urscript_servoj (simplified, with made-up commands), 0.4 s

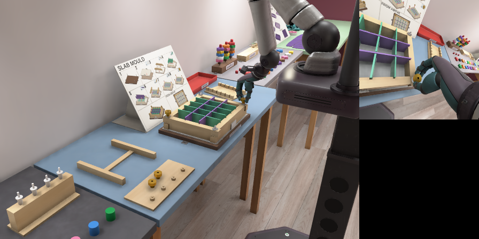R joints 10 52 -17 139 -8 -47 21, 356 -145 948, 0 1 -100, 86 -51 0, 18, tips 13 29 124, 23 62 125, 6 62 124, -10 43 56, -22 42 51. Torso joints 860. Base. Camera -125 1206 1524, 46 -77 -44, -86 -52 1
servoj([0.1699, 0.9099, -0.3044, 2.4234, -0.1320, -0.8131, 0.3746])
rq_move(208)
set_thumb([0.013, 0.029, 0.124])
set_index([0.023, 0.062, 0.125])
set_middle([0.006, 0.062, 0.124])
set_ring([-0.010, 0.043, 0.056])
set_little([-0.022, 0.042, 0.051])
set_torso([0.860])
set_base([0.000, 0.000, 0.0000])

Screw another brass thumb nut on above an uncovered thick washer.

servoj([-0.2364, 0.9264, -0.3950, 2.3270, 0.8719, -0.4063, 0.4266])
rq_move(247)
set_thumb([0.018, 0.048, 0.118])
set_index([0.022, 0.055, 0.123])
set_middle([0.006, 0.058, 0.123])
set_ring([-0.010, 0.044, 0.056])
set_base([0.000, 0.000, -0.0004])
